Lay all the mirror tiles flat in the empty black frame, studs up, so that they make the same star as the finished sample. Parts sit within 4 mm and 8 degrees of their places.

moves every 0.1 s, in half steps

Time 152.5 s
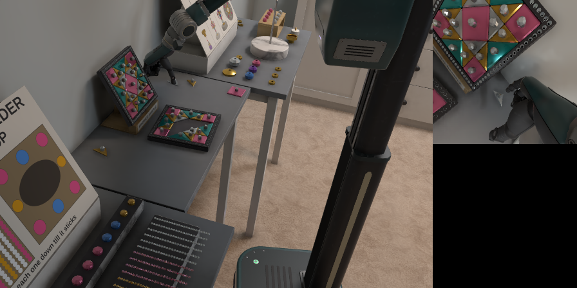C536 R466697600513599501401513495060t515496624i515599625m506543574r490540566l479539559e549599625

hold
hold
R501496498t500504500i500497500
R499492497499502502500t500508500i500491500
R495490498500504504500t500511495i500488493
R493492497500504504500t500512488i500488489
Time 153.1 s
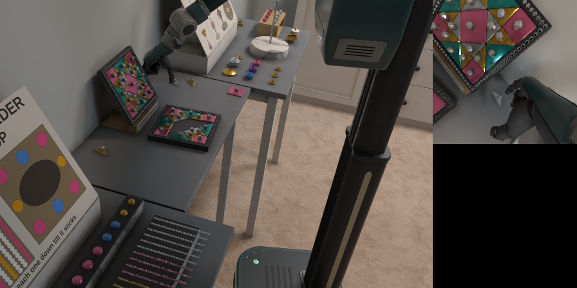C536 R466696600512599500401512496047t515504624i515589624m506543574r490540566l479539559e549599625

R493496497501506507500t501512483i501489483
R493498497501506507500t501509487i501490488
R493498497499506506500t501511493i501490494
R490496498499506506500t501510498i501490499e495500498
R490498498501506507500t501505499i501495500
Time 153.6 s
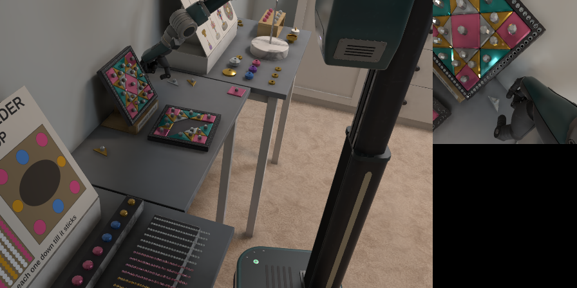C536 R463695600507600500400507502021t517522607i517571608m506543574r490540566l479539559e549600625

R490498498500506509500t500501500i500496500
R491500496500506509500i500498500
R490498498501506507500t500501500
R491500496501504507500t500504500
R490500498501504507500t500502499i500498499
